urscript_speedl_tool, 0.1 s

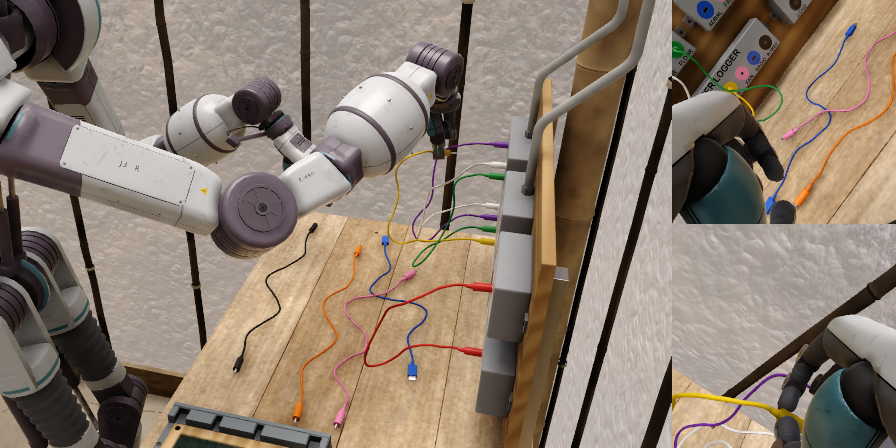R 224 615 1279, 16 99 -4, 29 -1 96, 0, tips 24 44 133, 30 69 136, 9 56 78. L -41 733 1288, 17 98 14, -83 7 55, 11, tips 24 -36 133, 26 -80 135, 8 -54 93. Base. Camera 872, 0 52 85, 100 0 0

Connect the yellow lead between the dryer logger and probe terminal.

speedl(in_tool([-0.170, 0.025, 0.020, 0.00, 0.00, 0.00]), a=5) # right
rq_move(255) # right
set_thumb([0.000, 0.000, 0.000]) # right
set_index([0.000, 0.000, 0.000]) # right
set_middle([0.000, 0.000, 0.000]) # right
speedl(in_tool([0.000, 0.000, 0.000, 0.00, 0.00, 0.00]), a=5) # left
rq_move(232) # left
set_thumb([0.000, 0.000, 0.000]) # left
set_index([0.000, 0.000, 0.000]) # left
set_middle([0.000, 0.000, 0.000]) # left
set_base([0.000, 0.000, 0.00])
